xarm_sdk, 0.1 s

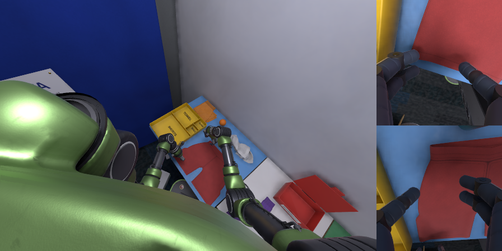R 503 43 127, 0 0 -100, -48 -87 0, 52, tips 0 -35 145, 12 35 147, -12 35 147. L 305 212 64, 3 1 -100, -24 -97 -2, 52, tips 0 35 145, 12 -34 146, -12 -34 146. Base. Camera 93 28 1002, 45 21 -87, 42 -91 0
right.set_servo_cartesian([503.0, 42.9, 126.9, 179.8, 0.0, -29.0])
right.set_gripper_position(354)
right.move_thumb(0.0, -35.0, 145.2)
right.move_index(11.5, 34.6, 146.5)
right.move_middle(-11.5, 34.6, 146.5)
left.set_servo_cartesian([305.3, 212.1, 63.7, -178.9, -1.5, -13.6])
left.set_gripper_position(352)
left.move_thumb(0.0, 35.1, 145.1)
left.move_index(11.5, -34.2, 146.4)
left.move_middle(-11.5, -34.2, 146.4)
base.move(0.0, 0.0, 0.0)

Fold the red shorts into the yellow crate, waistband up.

right.set_servo_cartesian([515.3, 36.8, 102.2, 179.7, 0.0, -28.5])
right.set_gripper_position(355)
right.move_thumb(0.0, -35.8, 145.0)
right.move_index(11.5, 34.9, 146.5)
right.move_middle(-11.5, 34.9, 146.5)
left.set_servo_cartesian([308.7, 214.7, 54.5, -179.6, -0.7, -16.6])
left.set_gripper_position(353)
left.move_thumb(0.0, 35.4, 145.1)
left.move_index(11.5, -34.6, 146.5)
left.move_middle(-11.5, -34.6, 146.5)
base.move(-0.1, 0.0, 0.0)
